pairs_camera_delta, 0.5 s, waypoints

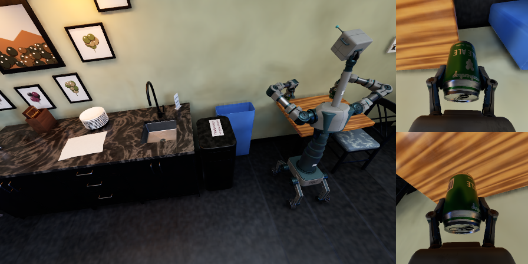R 1403 -411 1831, 20 47 86, -95 -14 30, 66. L 979 -381 1960, 12 46 88, -99 4 11, 64. Base. Camera 1330, -9 -73 -67

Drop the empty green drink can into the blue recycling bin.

R: position x=-61 y=+1 z=+5 rotation rx=-0.6 ry=-5.8 rz=-4.3 grip=-6 | L: position x=-194 y=-15 z=+57 rotation rx=-1.7 ry=-12.9 rz=-11.1 grip=-4 | base forward=+0 left=+0 turn_left=+0.0
